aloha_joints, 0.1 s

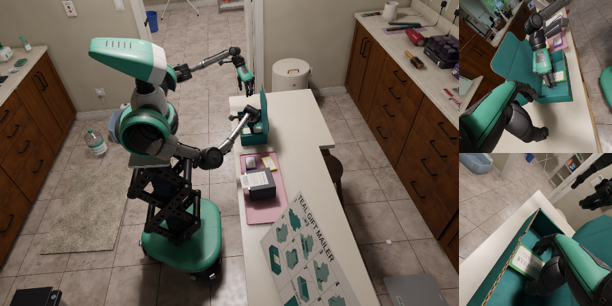R joints 52 -1 -56 71 57 -67 -41, 474 167 901, 12 1 -99, -1 100 1, 65, tips 15 6 124, 24 87 125, 6 87 125, -10 40 60, -22 40 54. L joints 28 60 -6 98 92 -88 -45, 457 342 1032, -1 0 -100, -47 88 0, 63, tips 15 -8 124, 24 -86 125, 6 -86 125, -10 -40 66, -21 -39 60. Torso joints 314. Base. Camera 367 -1179 2007, -2 73 -68, 99 -6 -8
[0.482, 1.045, -0.101, 1.710, 1.604, -1.541, -0.794, 0.65, 0.015, -0.008, 0.124, 0.024, -0.086, 0.125, 0.006, -0.086, 0.125, -0.010, -0.040, 0.066, -0.021, -0.039, 0.060, 0.912, -0.021, -0.980, 1.234, 0.996, -1.174, -0.717, 0.68, 0.015, 0.006, 0.124, 0.024, 0.087, 0.125, 0.006, 0.087, 0.125, -0.010, 0.040, 0.060, -0.022, 0.040, 0.054, 0.314, 0.000, 0.000, 0.000]

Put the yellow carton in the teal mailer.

[0.482, 1.045, -0.101, 1.711, 1.604, -1.541, -0.794, 0.65, 0.015, -0.009, 0.124, 0.024, -0.085, 0.125, 0.006, -0.086, 0.125, -0.010, -0.040, 0.066, -0.021, -0.039, 0.060, 0.918, -0.019, -0.977, 1.252, 0.996, -1.189, -0.702, 0.69, 0.015, 0.006, 0.124, 0.024, 0.087, 0.125, 0.006, 0.087, 0.125, -0.010, 0.040, 0.063, -0.022, 0.041, 0.057, 0.314, 0.000, 0.000, 0.000]
